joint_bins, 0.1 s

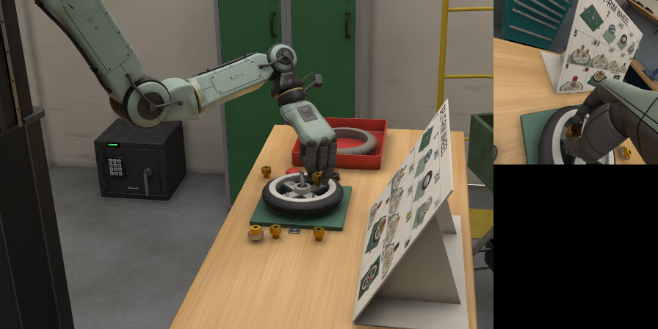R joints -60 20 78 -38 -99 88, 453 392 71, 0 -1 -100, 83 -56 0, 14, tips 19 33 149, 20 79 150, 8 53 81, -14 50 74. Torso joints 828. Camera 1049 -1081 804, -42 81 -41, 89 45 -5

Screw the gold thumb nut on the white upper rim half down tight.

128 131 125 129 129 127 31 128 128 128 128 128 128 128 128 128 128 128 128 128
